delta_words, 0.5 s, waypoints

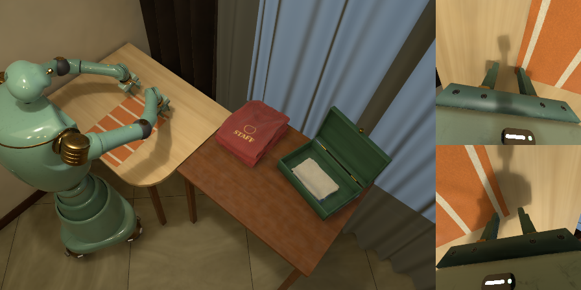R -273 1573 1218, 18 96 21, 63 -28 72, 40. L -462 1572 1378, 19 96 22, -63 29 -73, 40. Base. Camera 1615, 1 84 54, 100 -2 0

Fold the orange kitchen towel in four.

R left 5 up 29 near 6 tipaway 1 tipright 1 close 1 L left 5 up 29 near 5 tipaway 1 tipright 1 close 1 B500500500
